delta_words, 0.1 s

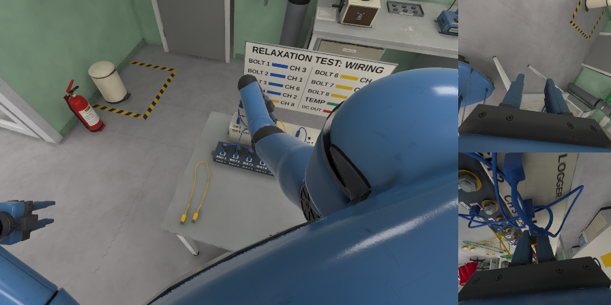R 189 747 635, 53 83 -15, 28 0 96, 15. L -522 627 202, 2 86 51, 5 -51 86, 40. Base. Head -36 57. Camera 1750, 0 84 54, 100 0 0

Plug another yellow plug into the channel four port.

R left 2 down 4 away 1 tipnear 1 ccw 1 close 15 L right 0 B500500500 E501500
